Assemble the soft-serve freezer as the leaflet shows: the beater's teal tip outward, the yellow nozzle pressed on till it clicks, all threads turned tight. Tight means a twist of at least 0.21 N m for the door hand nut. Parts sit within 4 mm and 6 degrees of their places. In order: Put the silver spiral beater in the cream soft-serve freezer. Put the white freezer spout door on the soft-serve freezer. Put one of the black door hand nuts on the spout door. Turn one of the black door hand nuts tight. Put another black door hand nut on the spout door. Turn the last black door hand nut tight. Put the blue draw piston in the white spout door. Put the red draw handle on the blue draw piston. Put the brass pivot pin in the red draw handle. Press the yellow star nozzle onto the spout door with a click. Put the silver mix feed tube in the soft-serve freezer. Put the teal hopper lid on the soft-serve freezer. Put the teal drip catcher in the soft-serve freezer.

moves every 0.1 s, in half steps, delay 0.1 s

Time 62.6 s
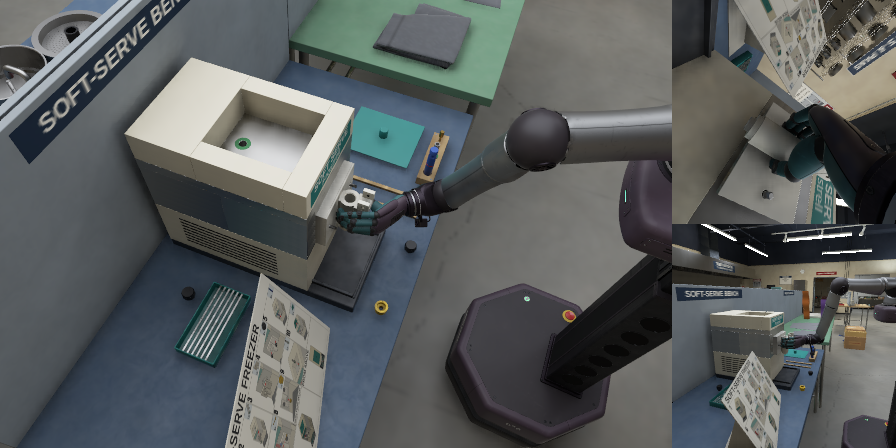C556 R520735417407503537463503407038t516518624i521571625m504570625r488571622l473589609e594648393

R507500499t500487500i500516500m500520500r500514500l500511495
Rt500492500i500511500m500513500r499511500l499509496
R507498499t500499500i500502500m500503500l500501500
Rl500497502
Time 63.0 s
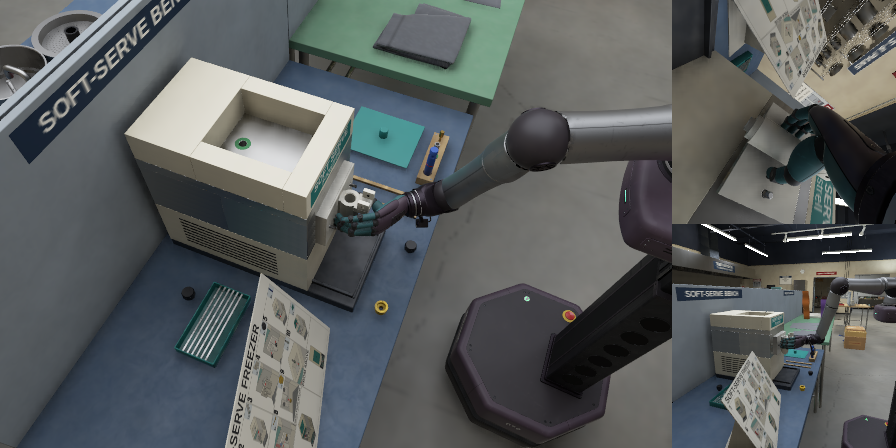C556 R520735417407504537463503407068t515505624i521587625m504589625r488586622l472602604e594648393

R507498499r500501500l500494503
R510498498l500493503
R527498491l500493503
R547496483l500495502
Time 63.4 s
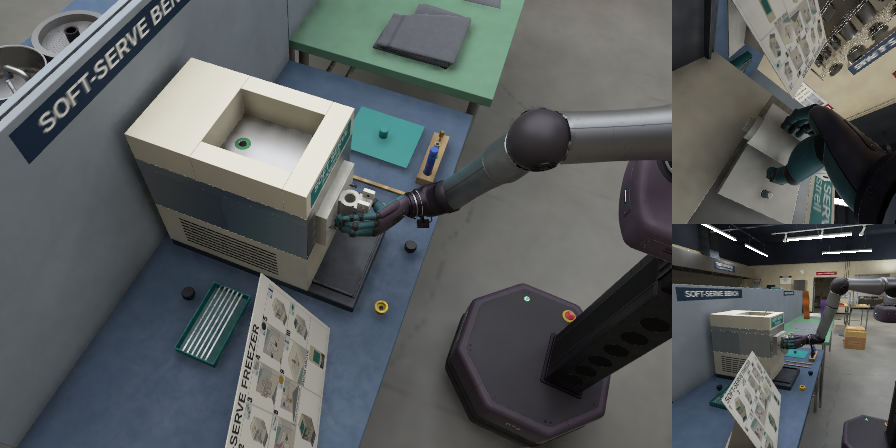C556 R521735416407504537463503407067t515506624i521587626m504588625r488588622l472595607e594648393

R563496478
R569496474
R569496474
R566496475
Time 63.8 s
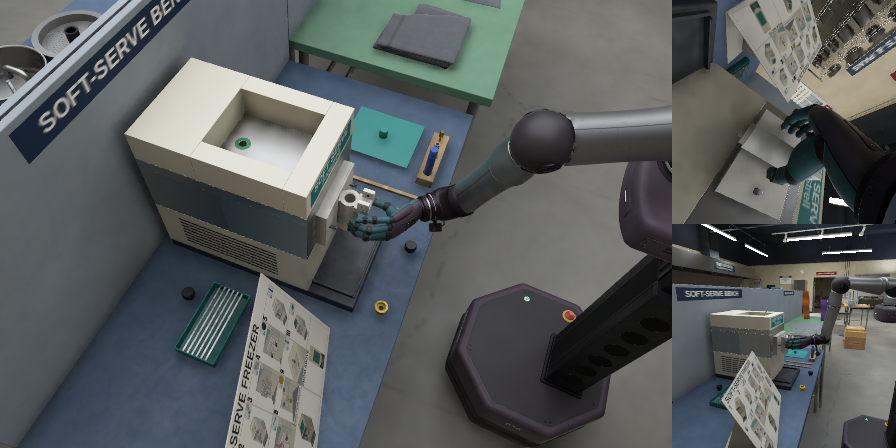C556 R529735413407504537463503407067t515506624i521587626m504588625r488588622l472590609e594646390

R547496483
R527496491
hold
hold
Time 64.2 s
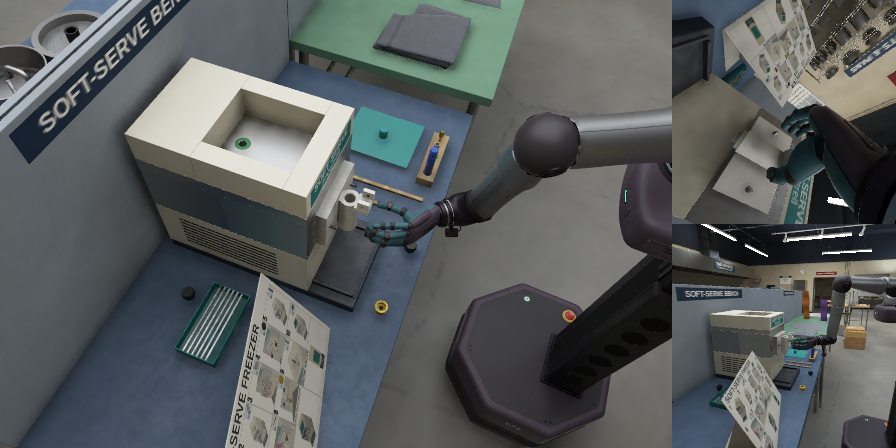C556 R538734410407504537463503407067t515506624i521587626m504588625r488588622l472590609e595645388

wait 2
Rt500498500i499503500m500495499r500499500
Rt500493500i497509500m500478490r500484496l501492502
Rt500487500i495514499m501463472r501460479l504467497
Rt500485499i495515498m502464459r502457459l507449476
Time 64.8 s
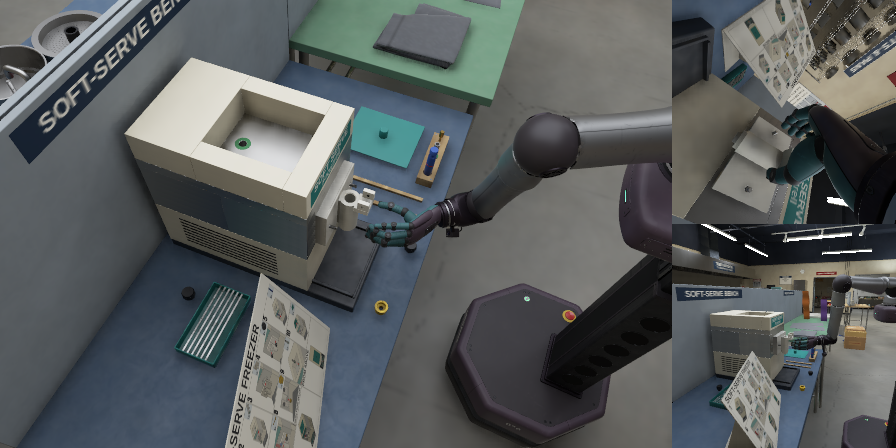C556 R538734410407504537463503407067t515504624i520591626m504580623r488584621l473589609e595645388

Rt501489498m501479461r502472451l505460454
Rr501491466l502482458
Rm501499491r501499485l500500475
Rt500499500m500500497r500500496l500501493
